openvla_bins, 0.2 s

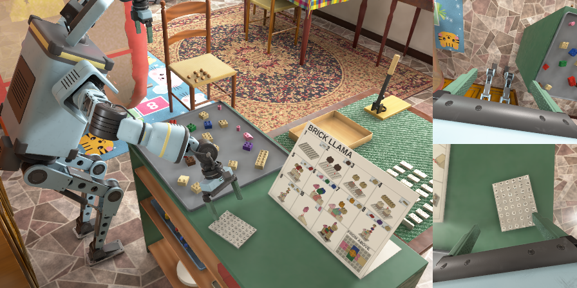R 37 207 1327, 35 88 31, -66 47 -59, 110. L -318 -481 1770, 0 78 62, 55 52 -66, 110. Base. Camera 1036, 0 -78 -62

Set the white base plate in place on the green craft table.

123 117 113 126 128 128 255 128 128 128 128 128 128 255 128 128 128
